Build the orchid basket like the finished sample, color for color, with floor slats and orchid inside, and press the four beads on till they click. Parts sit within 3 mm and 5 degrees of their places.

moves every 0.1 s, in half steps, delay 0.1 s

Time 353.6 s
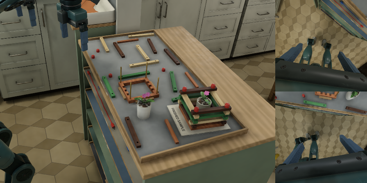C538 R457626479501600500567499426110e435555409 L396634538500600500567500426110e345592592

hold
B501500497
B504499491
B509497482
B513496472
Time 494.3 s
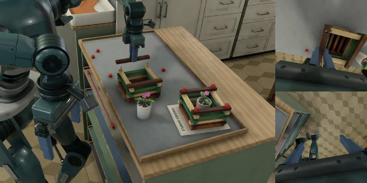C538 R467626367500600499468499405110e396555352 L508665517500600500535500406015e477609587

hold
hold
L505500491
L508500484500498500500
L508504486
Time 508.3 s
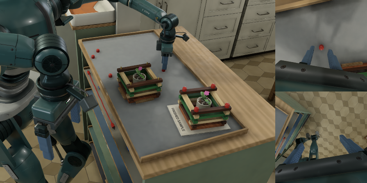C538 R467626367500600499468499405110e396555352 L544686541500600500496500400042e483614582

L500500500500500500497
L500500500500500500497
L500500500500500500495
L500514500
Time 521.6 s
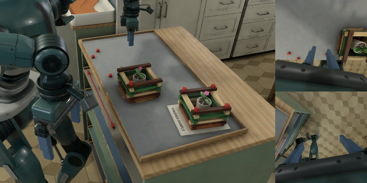C538 R467626367500600499468499405110e396555352 L503658545500600500514500401033e450596597

L449536566e414474501
L445548564502496501500
L439554562500496500500
L433556562500496500500
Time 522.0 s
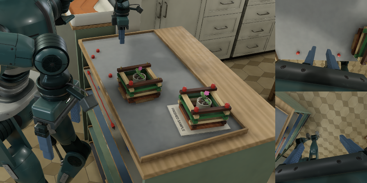C538 R467626367500600499468499405110e396554352 L491667561500600500517500402033e426589597

L428556558
L424556556502496501500e439480481
L421550553e440484479
L422542547500496500500e447484477
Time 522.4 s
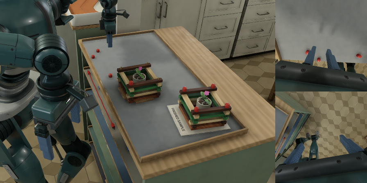C538 R467626367500600499468499405110e396555352 L475680574500600500520500402033e413584593

L439530534
L460520521e487480489
L481508510
hold
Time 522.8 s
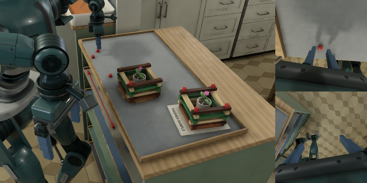C538 R467626367500600499468499405110e396555352 L463686580500600500521500402033e408580590

L500500500
hold
hold
hold
L504522500
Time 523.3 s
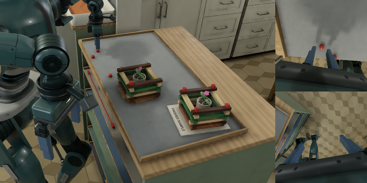C538 R467626367500600499468499405110e396555352 L463686580500600500521500402033e408580590

L507540498
L505534498
L502514501
L500502500
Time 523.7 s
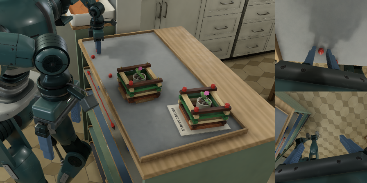C538 R468626367500600499468499405110e396555352 L464692580500600500521500402033e412583593

L500500500
L500500500500498500468
hold
L500500500500500500500
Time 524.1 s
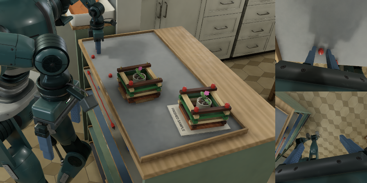C538 R467626367500600499468499405110e396555352 L464692580500600500522500402026e413583593

hold
hold
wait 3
L503490499
L510478495
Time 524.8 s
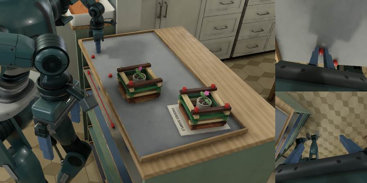C538 R467626367500600499468499405110e396555352 L464692580500600500522500402016e412583593

L531460482500498500500e498498499
L552446471e511504504
L566440462500498500500e526508510
L572440453500498500500e539514515
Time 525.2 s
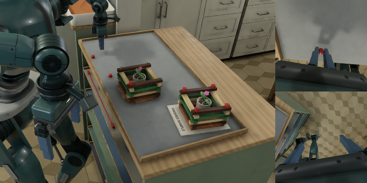C538 R467626367500600499468499405110e396555352 L472682576500600500523500403016e415583593

L573440449500496500500e547520518
L572440447e557526518
L570440446500496500500
L568446447
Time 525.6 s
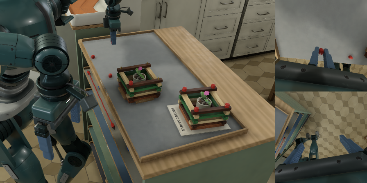C538 R467626367500600499468499405110e396555352 L486670566500600500525501403016e423587596

L564460446498498499500
L561476442498496499500
L559490437
L557498436500498500500
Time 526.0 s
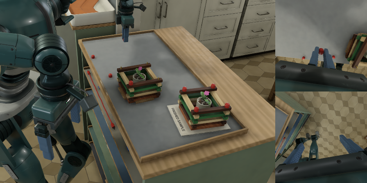C538 R467626367500600499468499405110e396555352 L501661552500600500528500404016e445594598

L555502436500496500500
L551502436
L550500432501498498500
L547500430501498498500
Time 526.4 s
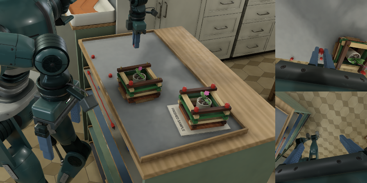C538 R467626367500600499468499405110e396555352 L513661538499600500529500404016e465603593

L545500428500496500500
L544500427
L541500423498498499500
L537500422499496497500e569520445
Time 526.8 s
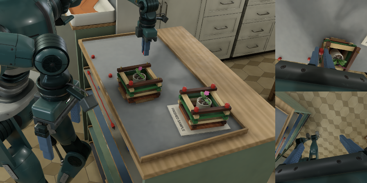C538 R467626367500600499468499405110e396555352 L522661522499600500532501405016e482610583

L533500421e566512440
L532500418500498500500e561518438
L530500417500498500500e559516431
L527502420500496500500
